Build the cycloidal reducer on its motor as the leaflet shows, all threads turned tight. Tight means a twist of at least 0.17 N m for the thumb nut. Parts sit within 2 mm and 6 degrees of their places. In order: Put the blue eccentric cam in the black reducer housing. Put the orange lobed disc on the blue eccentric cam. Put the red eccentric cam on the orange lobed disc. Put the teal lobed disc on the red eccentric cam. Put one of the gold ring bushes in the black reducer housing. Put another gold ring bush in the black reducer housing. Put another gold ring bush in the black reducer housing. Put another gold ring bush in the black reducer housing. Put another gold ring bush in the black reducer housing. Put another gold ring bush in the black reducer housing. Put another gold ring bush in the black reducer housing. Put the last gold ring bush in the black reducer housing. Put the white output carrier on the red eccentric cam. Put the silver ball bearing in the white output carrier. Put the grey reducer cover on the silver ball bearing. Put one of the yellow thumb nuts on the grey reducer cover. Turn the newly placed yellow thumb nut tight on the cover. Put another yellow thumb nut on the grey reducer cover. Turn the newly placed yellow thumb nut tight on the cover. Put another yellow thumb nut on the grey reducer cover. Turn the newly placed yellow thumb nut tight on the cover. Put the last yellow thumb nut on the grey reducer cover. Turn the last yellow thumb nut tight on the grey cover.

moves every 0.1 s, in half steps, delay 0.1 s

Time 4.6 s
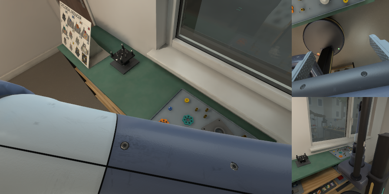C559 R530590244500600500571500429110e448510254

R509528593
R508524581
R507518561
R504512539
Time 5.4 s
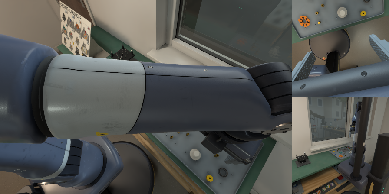C559 R533597267500600500571500429110e452511260

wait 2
R497510515500504500500
R493526534500510500460
R489548558500530500460
R484562579500550500460
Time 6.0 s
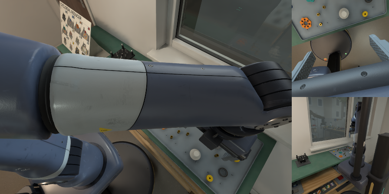C559 R532600270500600500568500427109e453511260

R482570590500558500460
R481572591500562500460
R483574592501564498460
R483574592501564498460
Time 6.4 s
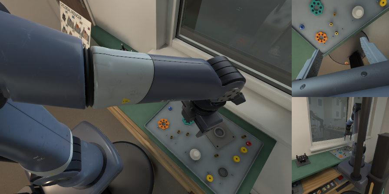C559 R528615289500600499532500405073e459513267

R483572592501564498466
R481574594503564499500
R482576590503562499500
R484580586501564498500
